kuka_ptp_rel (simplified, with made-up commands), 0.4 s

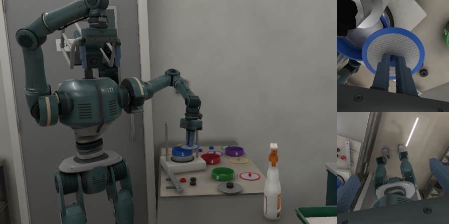R joints 156 8 -129 63 -24 106 -140, 408 -84 572, 0 0 -100, 0 -100 0, 110. L joints 60 117 -78 133 97 -66 114, 227 420 155, 3 -13 -99, 99 16 0, 11. Torso joints 489. Base. Camera 1465 -500 601, -83 53 -18, 55 84 -3

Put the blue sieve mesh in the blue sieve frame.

R: PTP_REL {A1 -0.13, A2 -0.12, A3 -0.01, A4 -0.22, A5 -0.02, A6 0.06, A7 -0.05}
L: PTP_REL {A1 -1.58, A2 11.30, A3 -7.94, A4 5.91, A5 -2.30, A6 7.83, A7 -4.33}
L: GRIP(8.1)
